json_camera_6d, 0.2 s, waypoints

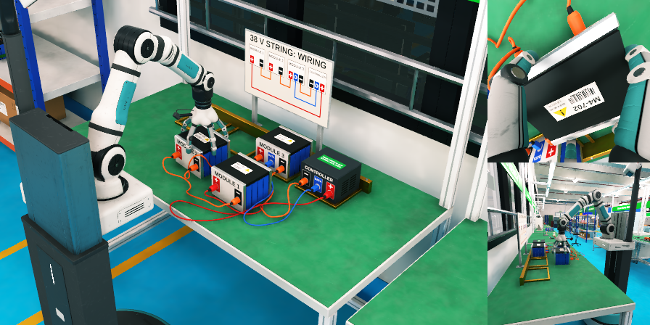R -144 -79 2488, 1 84 55, 70 -40 60, 148, tips 0 -80 149, 99 -17 139, 39 77 147, -42 68 149, -73 -25 150. Base. Camera 1394, 1 -84 -54
{"arm": {"position": [-0.144, -0.079, 2.488], "rotation": [-0.718, -0.379, 0.583, 0.696, -0.399, 0.598], "gripper": 0.148, "thumb": [0.000, -0.080, 0.149], "index": [0.099, -0.017, 0.139], "middle": [0.039, 0.077, 0.147], "ring": [-0.042, 0.068, 0.149], "little": [-0.073, -0.025, 0.150]}, "base": [0.000, 0.000, 0.000]}

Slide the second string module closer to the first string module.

{"arm": {"position": [-0.133, -0.054, 2.458], "rotation": [-0.768, -0.354, 0.534, 0.640, -0.414, 0.647], "gripper": 0.132, "thumb": [0.000, -0.064, 0.152], "index": [0.062, -0.020, 0.150], "middle": [0.028, 0.039, 0.153], "ring": [-0.028, 0.038, 0.153], "little": [-0.047, -0.015, 0.153]}, "base": [0.000, -0.001, 0.001]}
